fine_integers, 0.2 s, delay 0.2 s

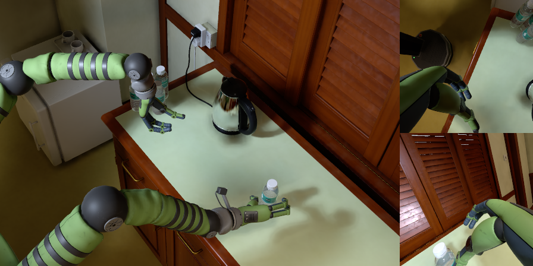R 880 -310 972, 76 32 -56, 53 -80 27, 85, tips 15 -9 143, 23 91 144, 6 90 144. L 774 39 1090, 59 -48 -65, 57 -32 75, 47, tips 15 -10 146, 23 -71 144, 6 -71 143. Camera 161 -860 2317, 40 50 -76, 80 -60 3
88026,-31034,97160,-25744,-9740,-14536,8470,1498,-907,14309,2291,9081,14386,567,9047,14412,77367,3871,109031,20303,11086,4062,4652,1539,-975,14640,2311,-7134,14415,557,-7120,14332

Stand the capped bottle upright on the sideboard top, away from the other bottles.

86899,-31959,99360,-25741,-9748,-14509,8481,1487,-884,14317,2270,9125,14434,564,9041,14418,77403,3880,109005,20303,11087,4064,4708,1534,-972,14644,2308,-7089,14409,554,-7127,14327
